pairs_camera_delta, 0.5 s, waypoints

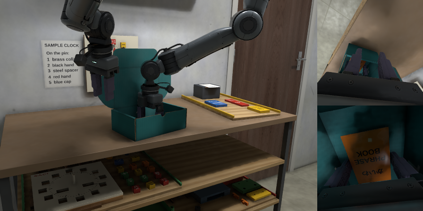R -33 73 979, -1 97 23, 65 18 -74, 94. L -170 -36 787, -4 89 46, -82 -29 49, 40. Base. Camera 314, 1 -97 -23

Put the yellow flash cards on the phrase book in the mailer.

R: position x=+6 y=-67 z=-19 rotation rx=-0.2 ry=+11.0 rz=+2.7 | L: position x=-1 y=+0 z=+0 | base forward=+0 left=+0 turn_left=+0.0
